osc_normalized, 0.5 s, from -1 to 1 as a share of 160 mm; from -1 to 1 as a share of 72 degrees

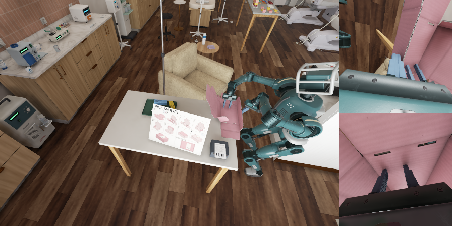R 495 -83 868, 0 42 -91, -100 -1 -1, 40. L 374 -7 913, 41 0 -91, 91 0 41, 0. Base. Camera 826 972 1929, 13 -63 -76, -98 -20 0

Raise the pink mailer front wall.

[0.000, 0.000, 0.000, 0.000, 0.000, 0.000, 0.27, 0.192, -0.002, -0.082, 0.000, 0.000, 0.000, 1.00, 0.000, 0.000, 0.000]
